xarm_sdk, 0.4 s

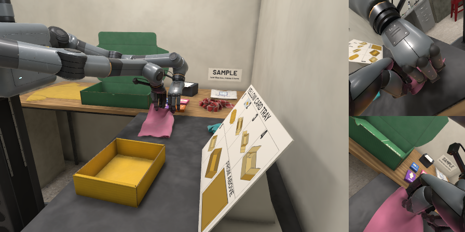R 537 293 61, 0 0 -100, 4 100 0, 0, tips 17 39 122, 24 56 124, 6 56 125, -13 52 121. L 618 293 63, 0 0 -100, 2 100 0, 0, tips 18 -40 122, 24 -54 125, 6 -53 123, -13 -50 121. Base. Camera 803 -809 444, -15 92 -35, 99 16 1
right.set_servo_cartesian([537.4, 292.7, 60.5, -179.8, -0.2, 177.7])
right.set_gripper_position(4)
right.move_thumb(17.0, 39.1, 122.2)
right.move_index(24.3, 56.1, 124.0)
right.move_middle(5.6, 55.9, 124.7)
right.move_ring(-13.0, 51.7, 121.4)
left.set_servo_cartesian([617.8, 293.0, 62.6, -179.9, 0.0, 178.6])
left.set_gripper_position(0)
left.move_thumb(17.5, -39.6, 122.3)
left.move_index(24.2, -54.4, 124.5)
left.move_middle(5.6, -53.2, 123.0)
left.move_ring(-12.8, -49.5, 121.3)
base.move(0.0, 0.0, 0.0)

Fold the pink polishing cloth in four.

right.set_servo_cartesian([540.0, 304.8, 59.0, -180.0, 0.1, 177.7])
right.set_gripper_position(0)
right.move_thumb(18.2, 46.2, 119.9)
right.move_index(24.4, 52.0, 122.9)
right.move_middle(5.6, 53.0, 123.5)
right.move_ring(-13.0, 51.2, 121.2)
left.set_servo_cartesian([621.4, 307.0, 59.4, -180.0, 0.0, 178.6])
left.move_thumb(18.5, -46.5, 120.0)
left.move_index(23.2, -47.0, 121.7)
left.move_middle(5.6, -52.8, 122.8)
left.move_ring(-12.9, -50.2, 121.3)
